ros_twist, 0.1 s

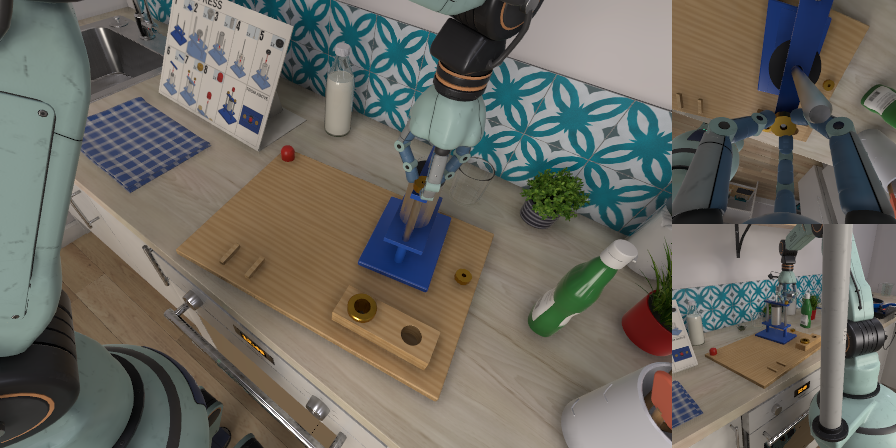R 471 -188 236, 0 0 -100, -8 -100 0, 23, tips 0 -20 146, 17 7 146, -15 12 145. Base. Camera 72 -299 590, 54 36 -77, 60 -80 5

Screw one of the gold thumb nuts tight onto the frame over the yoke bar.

twist: {linear: {x: 0.003, y: 0.005, z: -0.001}, angular: {x: 0.01, y: 0.00, z: -0.98}}
gripper: {position: 0.008}
thumb: {thumb_x: 0.000, thumb_y: 0.000, thumb_z: 0.000}
index: {index_x: -0.005, index_y: 0.014, index_z: 0.000}
middle: {middle_x: -0.004, middle_y: -0.015, middle_z: 0.009}
cmd_vel: {linear: {x: 0.000, y: 0.000}, angular: {z: 0.00}}
